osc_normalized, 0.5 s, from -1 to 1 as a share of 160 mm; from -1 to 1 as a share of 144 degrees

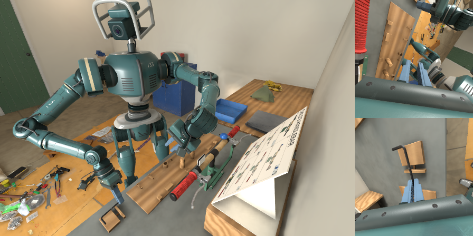R 446 -224 41, 46 19 -87, -80 -34 -50, 4. L 473 -3 255, -58 -26 -77, -64 -44 63, 19. Base. Camera 915 -209 656, -77 41 -49, 47 88 0

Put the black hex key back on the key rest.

[0.002, -0.004, -0.094, 0.000, 0.000, -0.002, 1.00, 0.000, 0.000, 0.000, 0.000, 0.000, 0.000, 0.65, 0.000, 0.000, 0.000]
